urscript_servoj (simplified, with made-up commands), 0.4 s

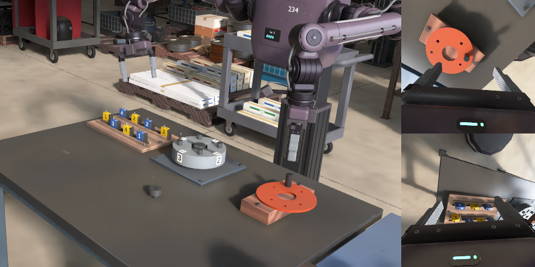R joints 43 99 -49 108 -73 22 87, 376 -424 146, 9 33 -94, -31 91 29, 110. L joints 109 49 -116 87 -79 13 64, 529 312 151, 0 0 -100, -88 -47 0, 110. Torso joints 769. Base. Camera 1679 924 660, -73 -58 -36, -65 76 8
right: servoj([0.7565, 1.7302, -0.8609, 1.8834, -1.2680, 0.3918, 1.5149])
right: rq_move(0)
left: servoj([1.9063, 0.8611, -2.0215, 1.5217, -1.3844, 0.2239, 1.1248])
left: rq_move(0)
set_torso([0.769])
set_base([0.000, 0.000, 0.0000])

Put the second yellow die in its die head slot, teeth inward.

right: servoj([0.9623, 1.5359, -1.0538, 1.8540, -1.3150, 0.3241, 1.2994])
left: servoj([1.9012, 0.8621, -2.0202, 1.5224, -1.3815, 0.2202, 1.1253])
set_torso([0.771])
set_base([0.000, 0.000, 0.0005])
